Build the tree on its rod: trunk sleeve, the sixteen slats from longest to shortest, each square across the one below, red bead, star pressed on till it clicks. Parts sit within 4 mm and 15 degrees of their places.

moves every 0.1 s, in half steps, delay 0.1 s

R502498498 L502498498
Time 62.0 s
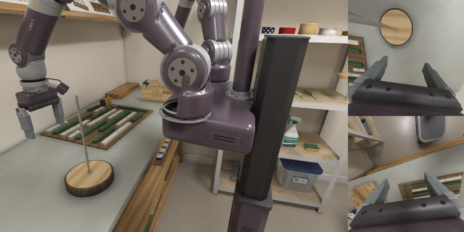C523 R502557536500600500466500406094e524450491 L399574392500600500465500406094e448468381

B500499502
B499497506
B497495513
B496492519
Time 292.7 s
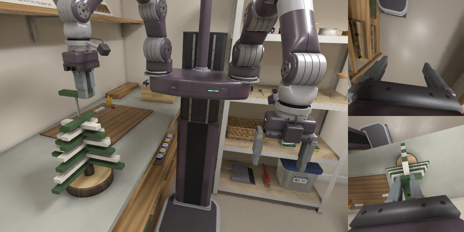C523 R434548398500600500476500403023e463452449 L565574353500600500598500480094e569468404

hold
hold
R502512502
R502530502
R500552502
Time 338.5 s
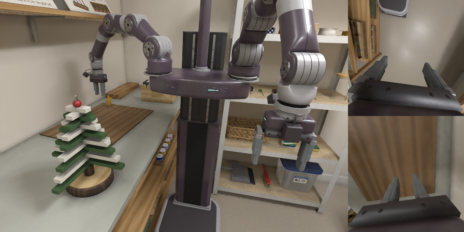C523 R383598560501600498405501530035e424492528 L565573353500600500598500480094e569469403

R485522557
R490516543
R492510529
R495506516
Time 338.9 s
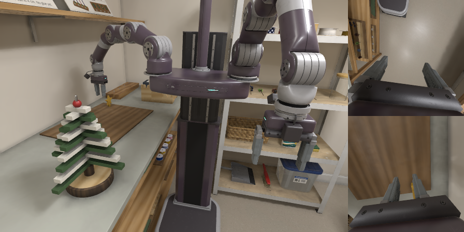C523 R380602570501600499405501531035e423504533 L565573353500600500598500480094e569469403

R499502506
hold
hold
R502498500
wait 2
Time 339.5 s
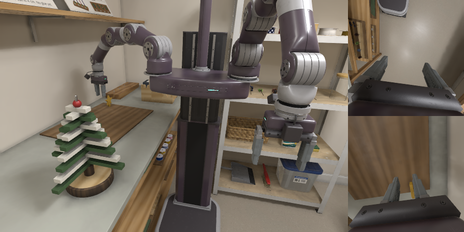C523 R379603572500600499405500531035e423507534 L565573353500600499598500480094e569469403

hold
R502498498
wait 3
B496500500
B483500500
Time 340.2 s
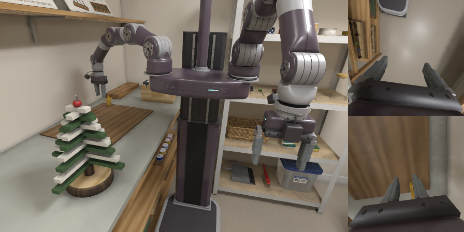C523 R379603572500600499405500531035e423507534 L565573353500600499598500480094e569469403

B467501500
B456501500
B455501500
B464501500
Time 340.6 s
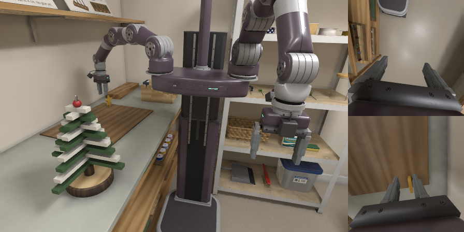C523 R382603582500600500405500531035e426507546 L567574363500600500598500480094e572468415

B479500500
hold
hold
hold
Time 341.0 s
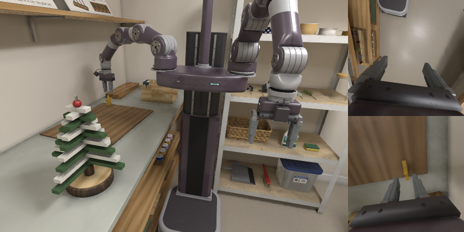C523 R384603594500600499405500531035e428507555 L570573375500600499598500480094e574469424

hold
hold
hold
hold
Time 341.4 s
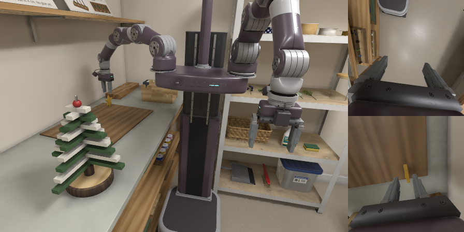C523 R384603592500600499405500531035e428507555 L570573374500600500598500480094e574469424

hold
hold
hold
hold
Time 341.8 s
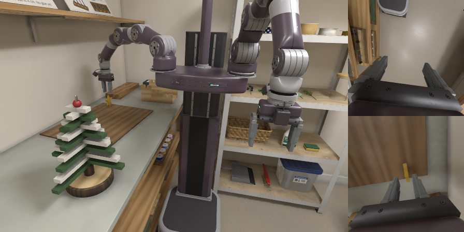C523 R384603592500600499405500531035e428507555 L570574374500600500598500480094e574469424

hold
hold
hold
hold
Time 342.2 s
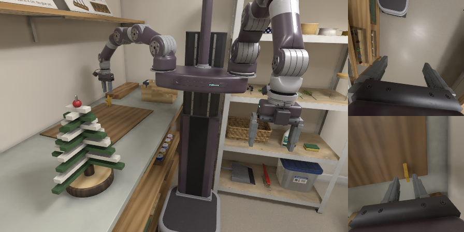C523 R384603592500600499405500531035e428507555 L570573374500600499598500480094e574469424

hold
hold
R502516502
R502534504500498500500
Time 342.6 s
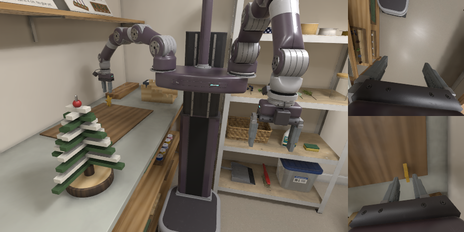C523 R384603592500600499405500531035e428507555 L570573374500600499598500480094e574469424

R502550504
R502552502
R504554500
R502550500
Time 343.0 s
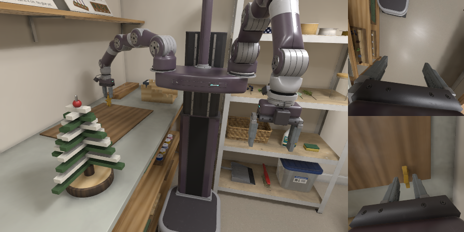C523 R384613593501600499405501530035e427516556 L570573374500600499598500480094e574469424

R502536500
R502522500
R502508500
hold
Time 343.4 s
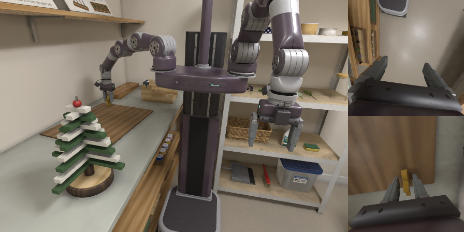C523 R384621593501600499405501530035e427524556 L570573374500600499598500480094e574469424

hold
R502498500500500500464
hold
hold
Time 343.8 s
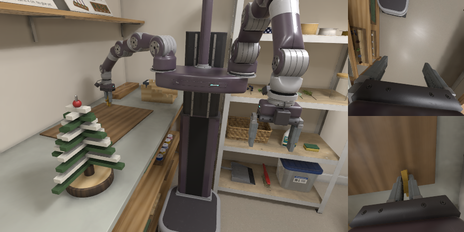C523 R384621593500600499405500530012e427524556 L570573374500600499598500480094e574469424

R502498498
R502494498
R502476498
R504454496
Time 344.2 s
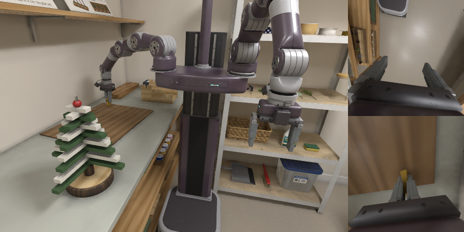C523 R384620593500600499405501530012e427524556 L570573374500600499598500480094e574469424

R510430475
R518418450
R526420424
R530432407498498498500
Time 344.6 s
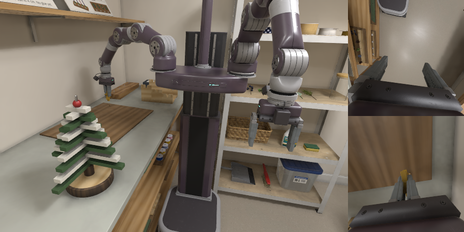C523 R386606586500600500405500530012e427507554 L570573374500600499598500480094e574469424

R532440401
R534440401
R534440401
R532440401498498500500
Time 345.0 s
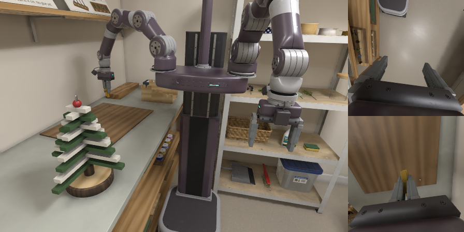C523 R393594566500600500404500529012e430485543 L570573374500600499598500480094e574469424

R532442401
R534442403
R534442401
R534442403498498498500
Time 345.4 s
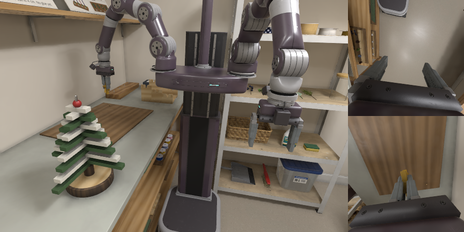C523 R399582546499600500404499528012e436469530 L570574374500600499598500480094e574469424

R532440401
R532440403
R534442403498498498500
R534442401
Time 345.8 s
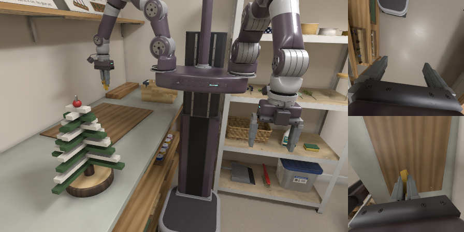C523 R406570526499600501404499527012e445457516 L570574374500600499598500480094e574469424

R534440401
R532440403
R532442403496498498500
R532442403
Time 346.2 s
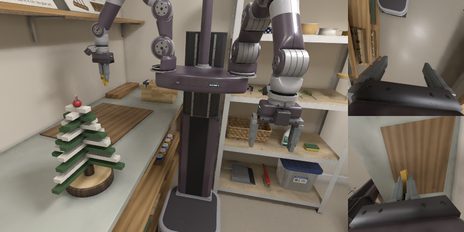C523 R413558505499600501404499526012e457449505 L570574373500600500598500480094e574469424

R532440405e550472474 Le500502500
R532440403498498498500e542470478 Le500504500
R532442401
R534446401
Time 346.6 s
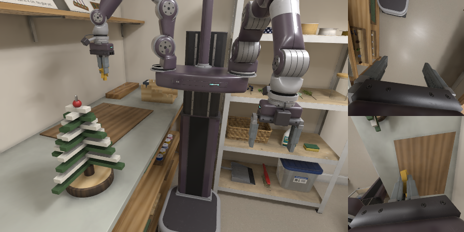C523 R419546485499600501403499525012e468443500 L570574374500600500598500480094e574469424

R532450403
R530456409
R527464417496498498500
R524474430
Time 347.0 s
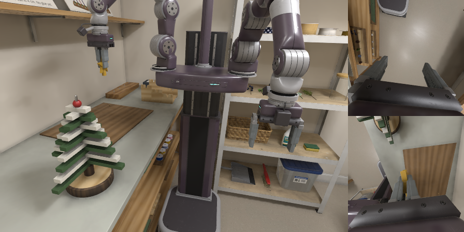C523 R426536466499600501403499525012e474440497 L570574373500600500598500480094e574469425

R519484444
R514492457
R510494471
R505496484
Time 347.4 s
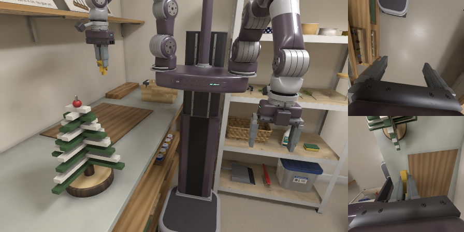C523 R429534455500600500403500524012e475440494 L570574373500600500598500480094e574469425

R501498494
hold
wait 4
R500498504
hold
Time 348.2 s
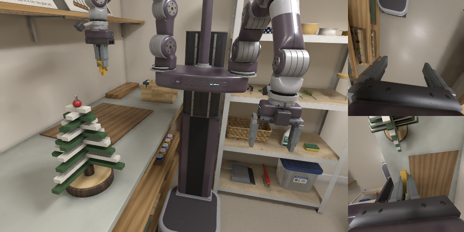C523 R430534453500600500403500524012e474441493 L570574373500600500598500480094e574469425

hold
hold
B503500500
B513500500
B526500500
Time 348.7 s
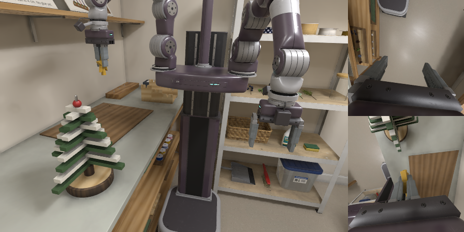C523 R429533453500600499403500524012e474441493 L570573373500600499598500480094e574469424

R499502492502500500500 B539500500
B549500500
B556500500
B557499499
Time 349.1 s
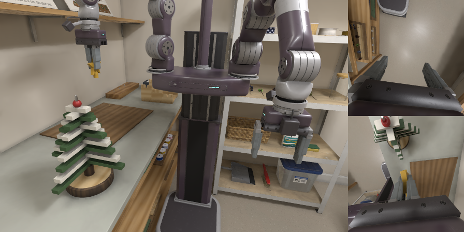C523 R426534436500600500403500524012e471441478 L566573356500600499598500480094e571469410

B555499499
R501496508 B548500500
B538500500
B525500500
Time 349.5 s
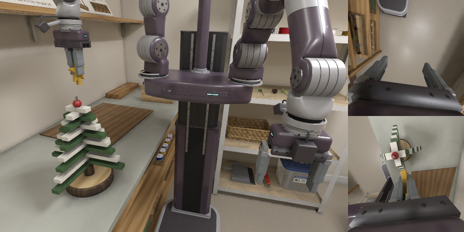C523 R421534414500600500403500524012e466441457 L561574334500600500598500480094e566469388

B511500500
hold
hold
hold
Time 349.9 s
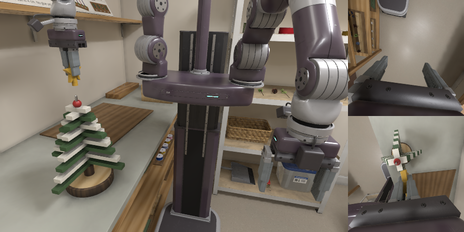C523 R420533411500600500403500524012e465440451 L560573331500600500598500479094e565468382

hold
hold
hold
hold
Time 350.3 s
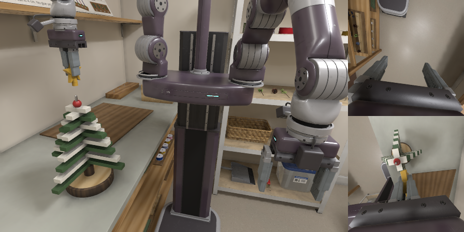C523 R420534410500600500403500524012e465441450 L560574330500600500598500479094e565469381

hold
hold
hold
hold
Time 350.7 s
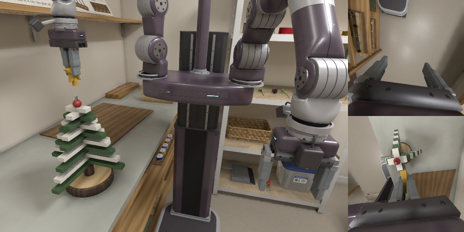C523 R420534411500600500403500524012e465441450 L560573331500600500598500479094e565469382

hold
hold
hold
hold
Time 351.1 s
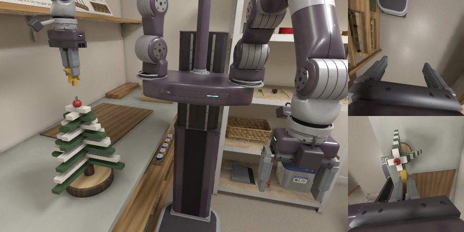C523 R420534411500600500403500524012e465441450 L560574330500600500598500479094e565469382

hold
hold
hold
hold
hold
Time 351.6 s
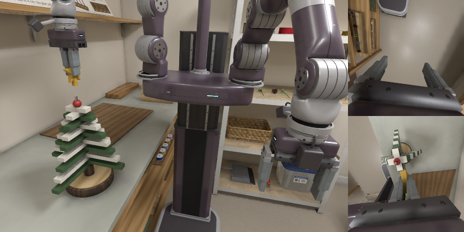C523 R420534411500600500403500524012e465441450 L560574330500600500598500479094e565469382

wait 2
R507502485
R515506469
R520510456
R520512454
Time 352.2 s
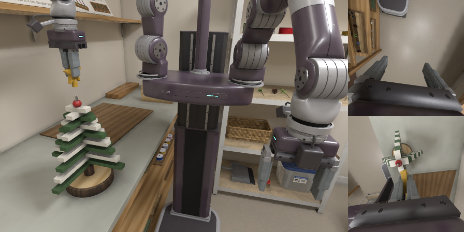C523 R421534408500600501403499524012e464441449 L560574331500600500598500479094e565469382

R515512469
R509512487
hold
hold
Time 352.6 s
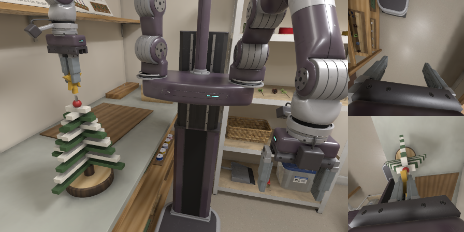C523 R424537400500600500403499524012e463442445 L560574330500600500598500479094e565469382

hold
R500500502
hold
R500500500
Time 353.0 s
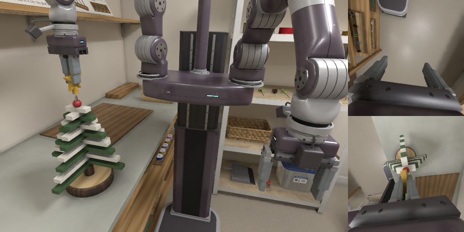C523 R424537401500600500403500524012e463442445 L560574331500600500598500479094e565469382

R500502500
R500506502
R502508502
R502510502
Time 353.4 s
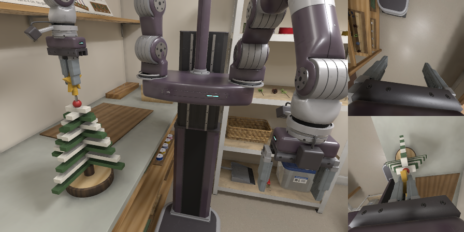C523 R424538400500600500403500524012e462442444 L560574330500600500598500479094e565469382

R500508502
R500504502
hold
hold
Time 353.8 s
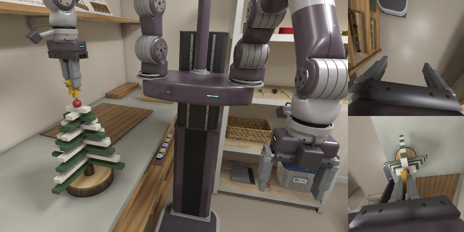C523 R424540400500600500403500524012e461443443 L560574330500600500598500479094e565469382

R500506502
R500512502
R500514502
R502512502
R502516502
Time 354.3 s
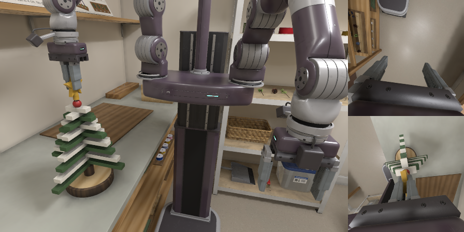C523 R424542400500600500403500524012e461443442 L560574330500600500598500479094e565469382

R500520504
R500524502
R500526502
hold
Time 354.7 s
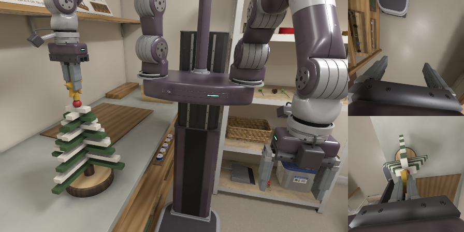C523 R424542400499600500403499524012e460444442 L561574331500600499598500479094e564469381

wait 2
R500520504
R500514504
R500508504
R500502504
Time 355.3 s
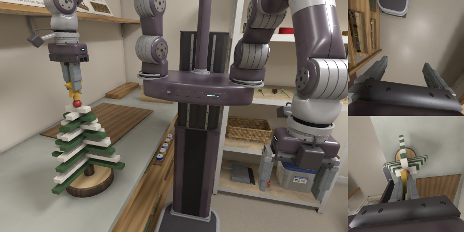C523 R424542400499600500403499524012e461444442 L561574331500600500598500479094e565469381

R500496504
R500494504
hold
hold
